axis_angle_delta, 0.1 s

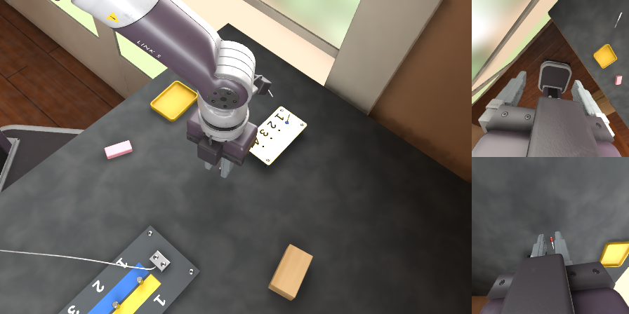R 591 -221 831, 0 0 -100, -90 44 0, 21. L 456 128 991, 0 0 -100, 0 -100 0, 94. Camera 588 -531 1405, 5 49 -87, 100 4 8

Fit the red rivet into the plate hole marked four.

right position: -0.1 -0.1 -1.0; gripper: 1.1
left position: 0.0 0.0 0.0
